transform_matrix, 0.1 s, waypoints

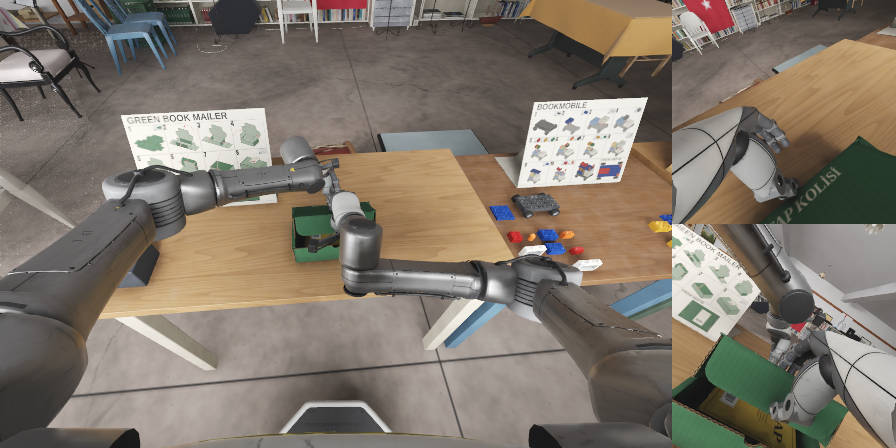R 599 -4 135, 40 10 -91, 91 6 41, 46, tips 13 19 134, 25 81 135, 6 81 135, -11 80 131. L 751 1 58, -23 -29 -93, -97 14 20, 48, tips 13 -19 134, 25 -84 135, 6 -83 135, -12 -84 131. Base. Head 0 50. Camera 133 0 677, 64 -1 -77, -1 -100 0
right matrix: -0.100 0.910 0.403 0.599 0.993 0.063 0.104 -0.004 0.069 0.410 -0.909 0.135; gripper: 0.046; thumb: 0.013 0.019 0.134; index: 0.025 0.081 0.135; middle: 0.006 0.081 0.135; ring: -0.011 0.080 0.131
left matrix: -0.072 -0.970 -0.232 0.751 -0.948 0.139 -0.287 0.001 0.311 0.199 -0.929 0.058; gripper: 0.048; thumb: 0.013 -0.019 0.134; index: 0.025 -0.084 0.135; middle: 0.006 -0.083 0.135; ring: -0.012 -0.084 0.131
base: 0.000 0.000 0.000
head: -0.008 0.878

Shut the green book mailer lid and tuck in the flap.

right matrix: -0.099 0.869 0.485 0.593 0.993 0.051 0.110 -0.005 0.070 0.492 -0.867 0.117; gripper: 0.030; thumb: 0.014 0.028 0.133; index: 0.025 0.078 0.135; middle: 0.006 0.078 0.134
left matrix: -0.072 -0.970 -0.231 0.752 -0.948 0.139 -0.287 0.000 0.311 0.198 -0.930 0.058; gripper: 0.052; thumb: 0.012 -0.015 0.134; middle: 0.006 -0.083 0.136
base: 0.000 -0.001 0.000
head: -0.010 0.877
